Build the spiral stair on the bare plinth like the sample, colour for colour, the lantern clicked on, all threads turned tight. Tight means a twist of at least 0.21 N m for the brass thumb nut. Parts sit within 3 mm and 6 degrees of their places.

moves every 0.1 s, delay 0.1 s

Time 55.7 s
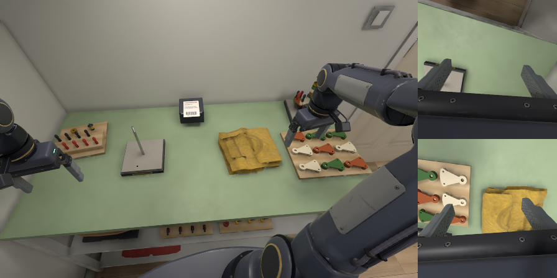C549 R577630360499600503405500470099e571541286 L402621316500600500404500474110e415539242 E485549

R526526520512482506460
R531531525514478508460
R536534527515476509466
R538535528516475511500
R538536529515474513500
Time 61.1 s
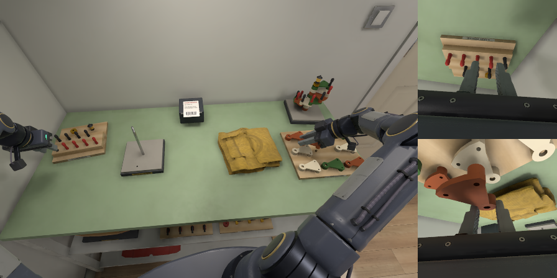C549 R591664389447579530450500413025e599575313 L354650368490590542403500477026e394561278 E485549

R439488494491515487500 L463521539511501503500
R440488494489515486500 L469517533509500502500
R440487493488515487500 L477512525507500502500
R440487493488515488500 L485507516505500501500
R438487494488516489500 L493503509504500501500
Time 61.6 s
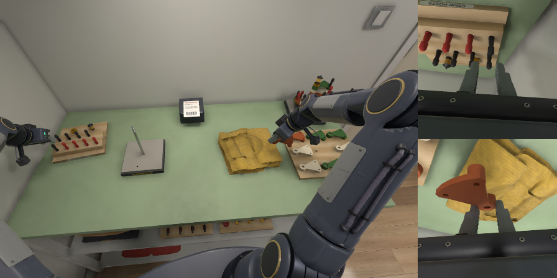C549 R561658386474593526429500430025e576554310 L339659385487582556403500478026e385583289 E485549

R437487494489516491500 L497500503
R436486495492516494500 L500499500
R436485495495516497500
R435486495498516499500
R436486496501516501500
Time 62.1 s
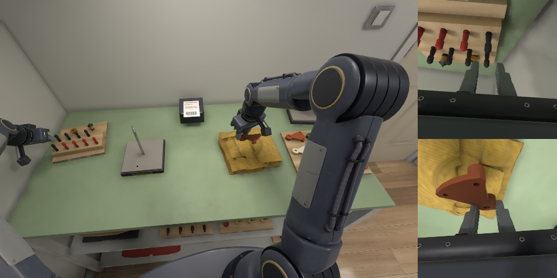C549 R528651384492598516412500452025e552547313 L337660387487581557403500478026e384586290 E485549

R435486498506516503500
R436485499510515504500
R435484499513516504500
R437485499515516504500
R436484500518516504500e438500471
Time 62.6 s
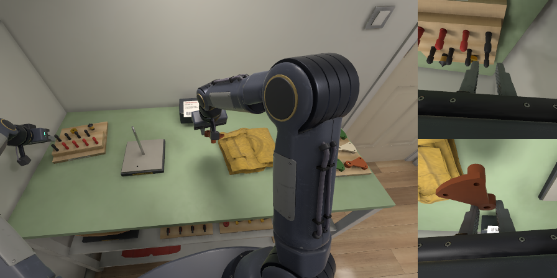C549 R495644383493594532402501478025e533544308 L337660387487581558403500478026e384586290 E485549

R437484500519515503500
R438483500518515502500
R437483499516516501500
R440483498513516500500
R439484497510515499500
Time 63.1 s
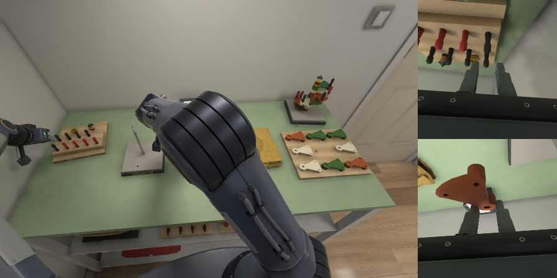C549 R462636384504580560400500506025e499549291 L337660387487581558403500478026e384586290 E485549

R448487497506513499500
R458490498503511500500
R468492498501508501500
R479494498500506501500
R487496498
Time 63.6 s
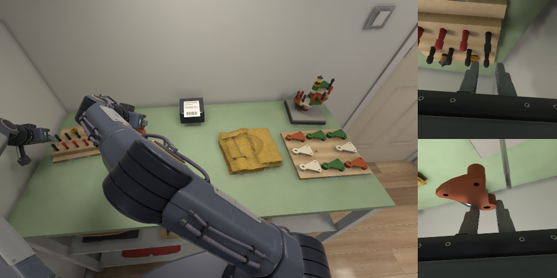C549 R439630383517575563403500526025e480565287 L338660387487581558403500478026e385586290 E485549

R495498499500501500500
hold
hold
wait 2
R502499499 L502498499
R503499500 L503497499
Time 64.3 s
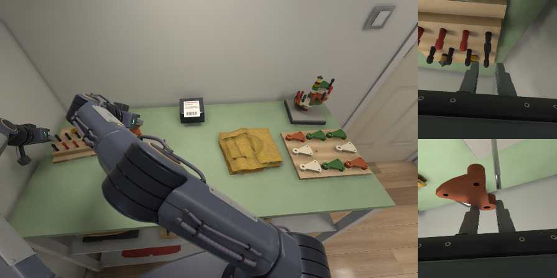C549 R436630382518576563404500528025e478568289 L338660387487581558403500478026e384586290 E485549

hold
hold
hold
R496500501500501500500
R491502503
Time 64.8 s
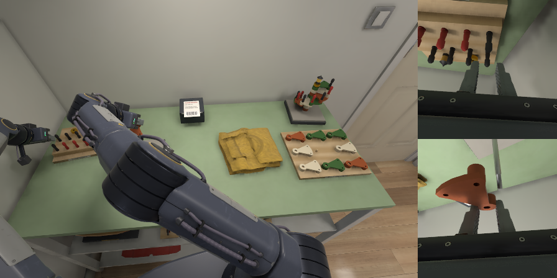C549 R436630383518576563404500528025e478568289 L338660387487581558403500478026e385585290 E485549

R489503504
R489503504
R494505502
R498509500
R501514499
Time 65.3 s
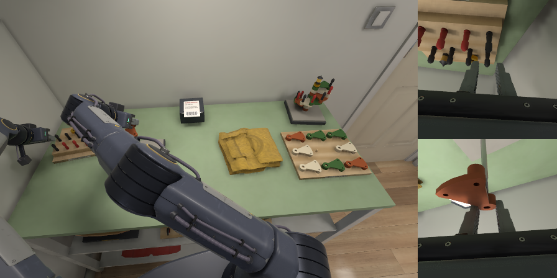C549 R431632385519576563404500529025e475574293 L338660387487581558403500478026e385585289 E485549

R501518499
R502523500
R501523499 L501499500
R501527499
R501535500
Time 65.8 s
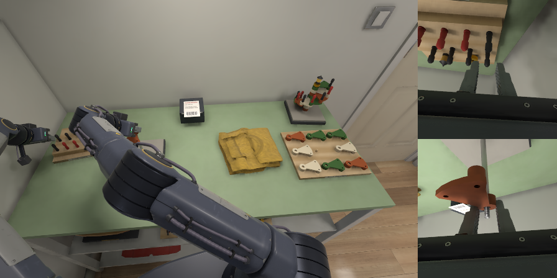C549 R431643385519576563404500529025e473577293 L338659387487581558403500478026e385585290 E485549

R501537500
R501539500
R501538500
R501539500
R501536499
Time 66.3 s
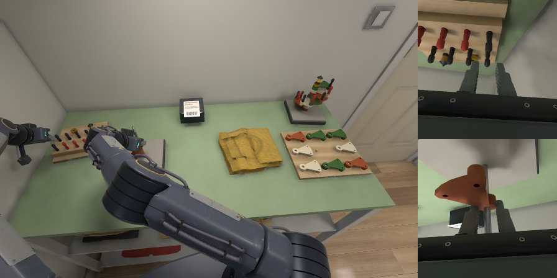C549 R431663385519576563404500529025e469586294 L338660387487581558403500478026e385585290 E485549

R501530499
R501521499
R501512499
R501505499
hold
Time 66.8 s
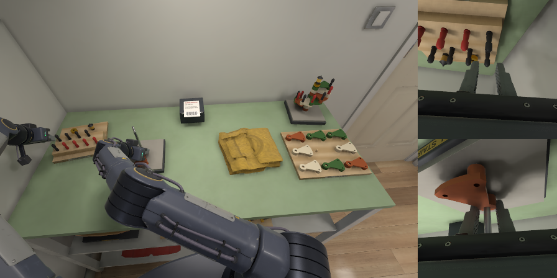C549 R431675385519576563404500529025e466594295 L338660387487581558403500478026e385585290 E485549

hold
hold
R501499499500500500511 L501503499
L501508498
L501515498
L502519499
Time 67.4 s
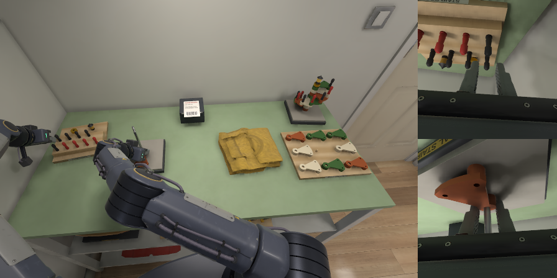C549 R431675385519575563404500529025e466595295 L338662387487581558403500477026e384586290 E485549

L502517499
L501512499500500500481
hold
L501500499
hold
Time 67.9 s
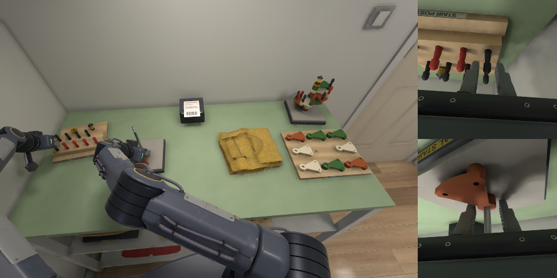C549 R431675384519576563404500529036e466595295 L338669387487581557403500478018e383590291 E485549

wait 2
R501498499
R500494496
R499489491
R497480483
R499473478499499500500
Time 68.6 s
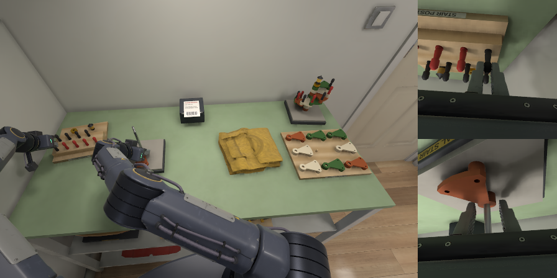C549 R431673383519576563404500529036e466593293 L338669386487581557403500478011e383590291 E485549

R517473479498495501500 L502493499
R540477482497489501500 L502487499
R556484485493486501500 L502475500
R562487486489484501500 L503468499
R563490486485484501500 L519471496
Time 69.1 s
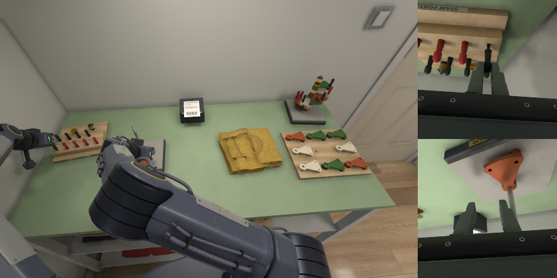C549 R443662374510579561401500516036e475571285 L338664387487581557403500477011e384587290 E485549

R564491485483484500500 L540480491
R566491486481483499500 L557489488
R566492488481483498500 L564496487
R567494492483483497500 L567500486
R568496496484483496500 L569500485
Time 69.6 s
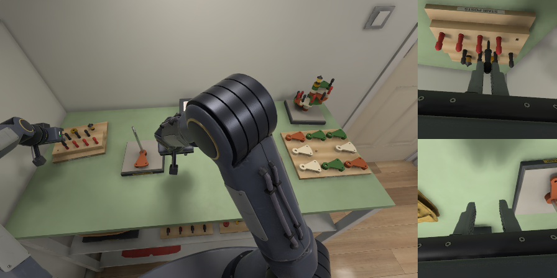C549 R475657367495593536401500486036e511547301 L358655383486581558403500477011e392569286 E485549

R567498500488483497500 L568500485
R567499502492483497500 L567501485
R567500503497482499500 L567501485
R565500505501482501500 L566500486
R566500506505482503500 L567500486
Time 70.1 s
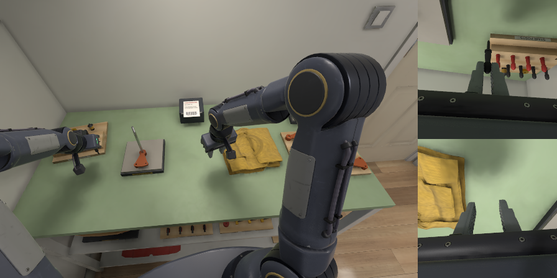C549 R509656367492598517410500456036e543544309 L392656375487581558403500477011e413554286 E485549

R563499507508483505500 L564500487
R558500508510485507500 L554500488
R550502508511487508500 L540500491
R545503509510487509500 L529502494
R543506511509487509500 L518505496
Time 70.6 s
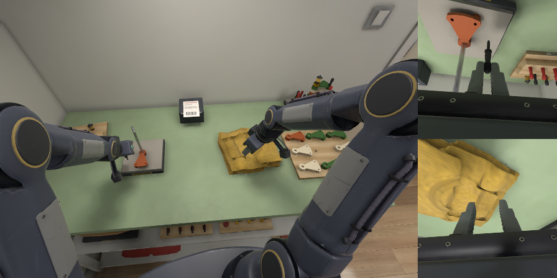C549 R539657371476594526426500433036e568546303 L421656369486581557403500477011e439547287 E485549

R544508513509487510500 L509508497
R546511515510487511500 L503508499
R551513517509486512500
R555515517508484511500 L500500499
R557516517506484508500
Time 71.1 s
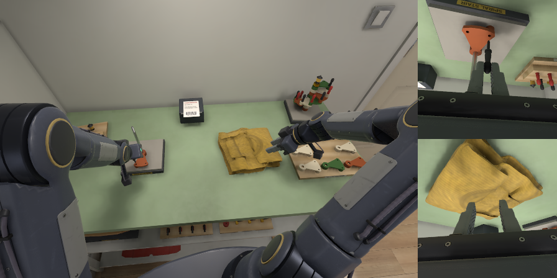C549 R563661378453582531444499417036e590558304 L426659368487581557403500477011e444548289 E485549

R553515515504485505500
R546513513502487503500
R534509510501491501500
R522506506500494500500
R512503503500497499500
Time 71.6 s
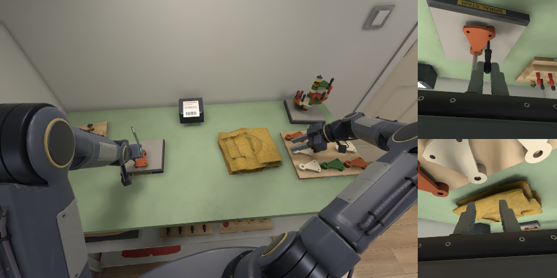C549 R588669386438575522466500406036e603580311 L426659368487581557403500478011e444548289 E485549

hold
hold
hold
hold
hold
hold
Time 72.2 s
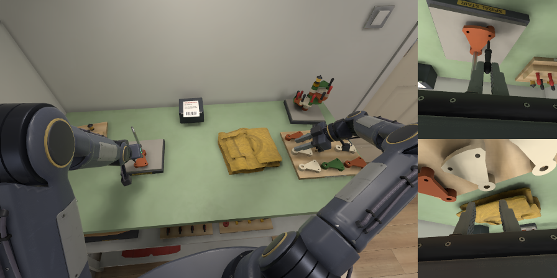C549 R591670387438576521468500405036e604583313 L426659368487581557403500478011e444548289 E485549

R498499499 L499500499
R498499498 L498500498
hold
R499498499
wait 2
L500501499
L500503498500500501500
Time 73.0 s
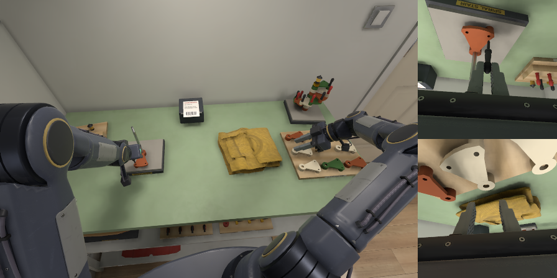C549 R591670387438576521468500405036e604583313 L426659368487581557403500478011e444548289 E485549

L500505498
L500506498
L499506499
L499505499
L500505499
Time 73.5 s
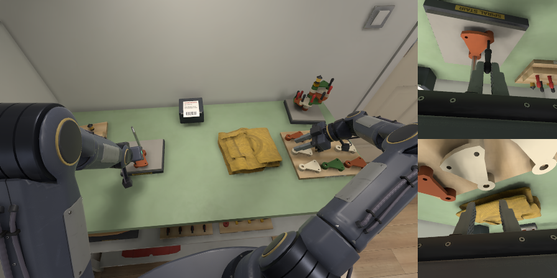C549 R591670387438576521468500405036e603583313 L426662368486581557403499477011e445550291 E485549

L500505499
L499506499
L499505499
L499505498
L500505498
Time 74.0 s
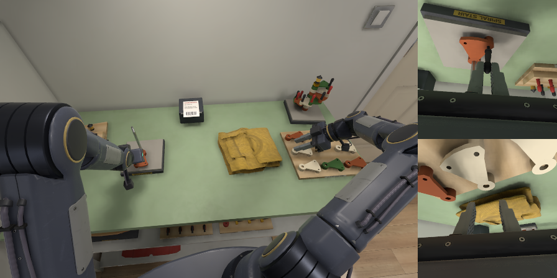C549 R591670387438576521468500405036e604583313 L426665368486581557403499478011e445551293 E485549

L500505499
L499503499
hold
hold
R499503499 L499501499500500500515
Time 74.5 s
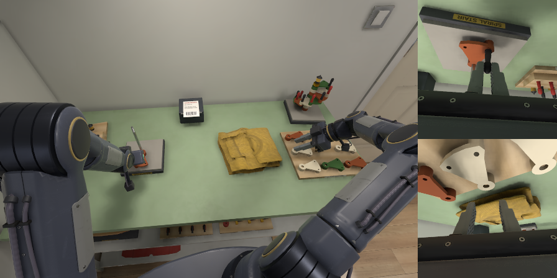C549 R591670387438576521468500405036e603583313 L426667368486581558403499478011e445552295 E485549

R499508499
R500515498
R500518498
R500517498
R500511499500500500483
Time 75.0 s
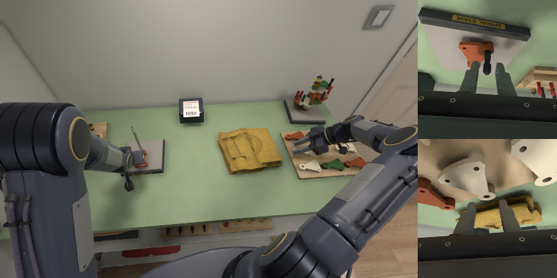C549 R591675387438576521468500405036e605586314 L426667368486581557403499478026e445553295 E485549

R500505499
hold
hold
hold
hold
